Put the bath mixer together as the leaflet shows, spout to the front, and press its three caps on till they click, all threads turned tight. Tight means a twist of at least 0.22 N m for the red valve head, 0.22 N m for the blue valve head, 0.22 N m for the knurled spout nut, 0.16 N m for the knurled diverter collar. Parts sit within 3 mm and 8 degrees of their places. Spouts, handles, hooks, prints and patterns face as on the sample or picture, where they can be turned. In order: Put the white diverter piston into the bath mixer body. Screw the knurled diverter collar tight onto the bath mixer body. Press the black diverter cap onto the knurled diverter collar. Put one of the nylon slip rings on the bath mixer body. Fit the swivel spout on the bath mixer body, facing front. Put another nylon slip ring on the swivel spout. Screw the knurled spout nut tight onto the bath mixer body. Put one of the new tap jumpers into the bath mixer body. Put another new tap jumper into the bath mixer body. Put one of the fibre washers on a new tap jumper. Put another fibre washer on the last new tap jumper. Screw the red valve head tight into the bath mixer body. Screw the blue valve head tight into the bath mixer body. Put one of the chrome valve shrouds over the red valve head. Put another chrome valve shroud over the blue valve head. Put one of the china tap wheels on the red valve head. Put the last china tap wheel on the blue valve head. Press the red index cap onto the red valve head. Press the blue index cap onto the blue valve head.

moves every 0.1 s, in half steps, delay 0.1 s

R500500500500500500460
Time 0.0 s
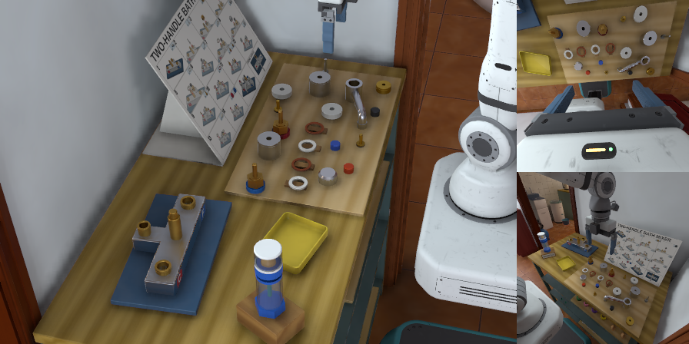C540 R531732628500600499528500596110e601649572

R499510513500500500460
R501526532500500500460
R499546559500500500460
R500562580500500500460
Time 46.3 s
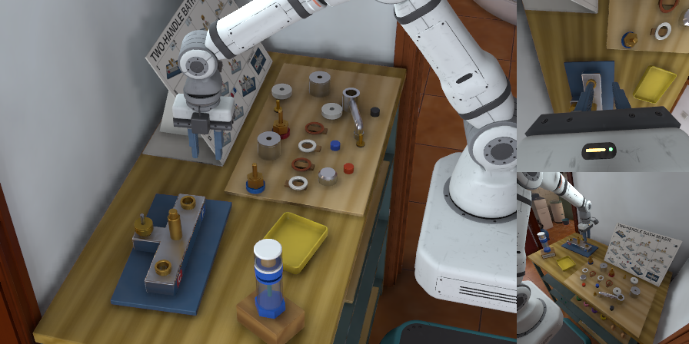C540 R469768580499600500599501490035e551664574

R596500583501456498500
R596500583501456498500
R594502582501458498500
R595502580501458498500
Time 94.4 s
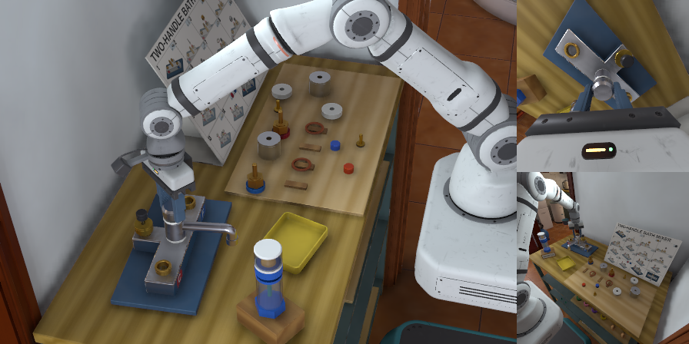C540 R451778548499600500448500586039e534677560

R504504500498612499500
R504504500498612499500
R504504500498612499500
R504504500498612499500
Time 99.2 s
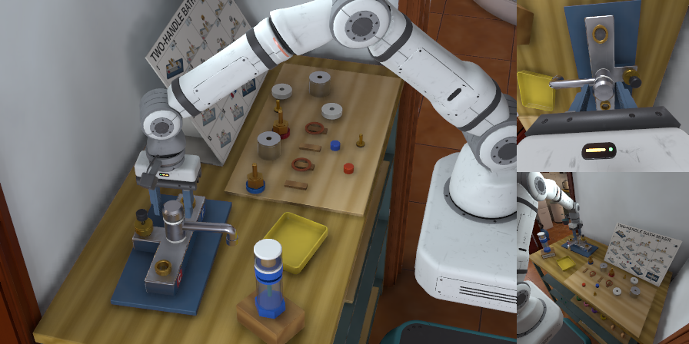C540 R452778548501600500400501508049e534678560

R500500500500434500500
R502498501500472500500
hold
R500500500
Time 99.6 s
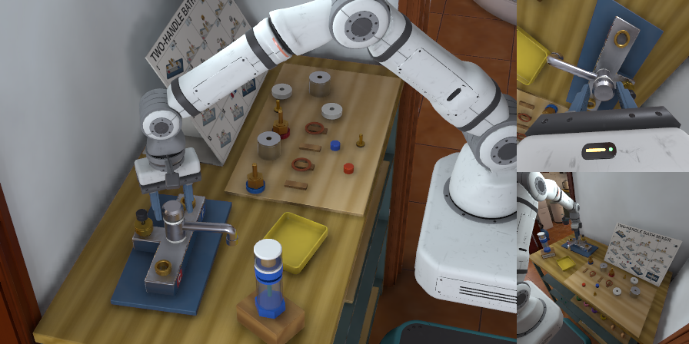C540 R452778548500600500405500469049e534678560

R500500500500502500479
hold
hold
hold
hold
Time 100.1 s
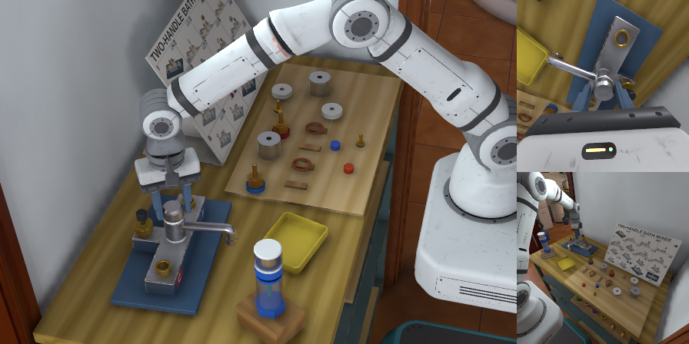C540 R451778548500600500405500469040e534678560

hold
R502500501500506500500
R502500501500542500500
R502500501500584500500
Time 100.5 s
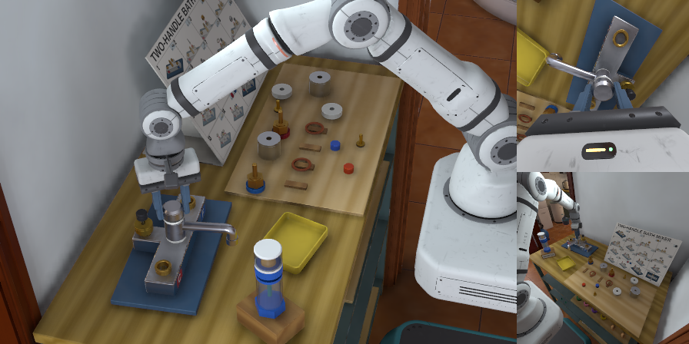C540 R451778548500600500404500473039e534678560

R502500501500606500500
R502500501500610500500
R502500501500610500500
R502500501500610500500
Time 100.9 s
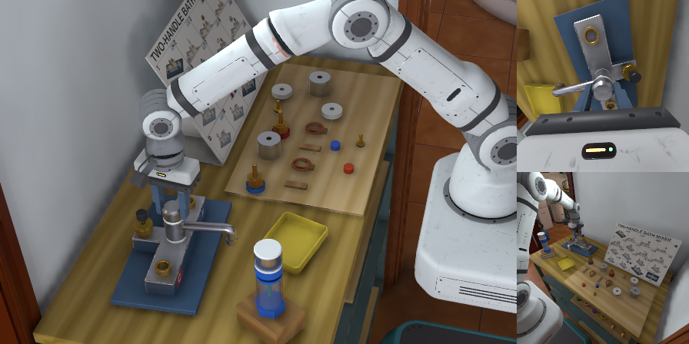C540 R451778548500600500410500544039e534678560

R502500501500610500500
R502500501500610500500
R502500501499610502500
R502500501499610502500
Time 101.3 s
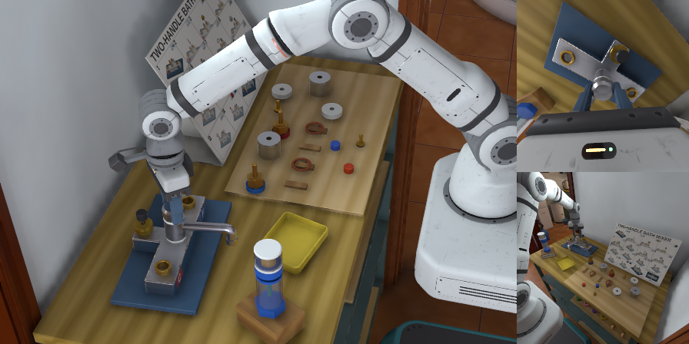C540 R451778548500600500467500595039e534678560

R503500499500610500500
R503500499498610499500
R503500499498610499500
R503500499498610499500
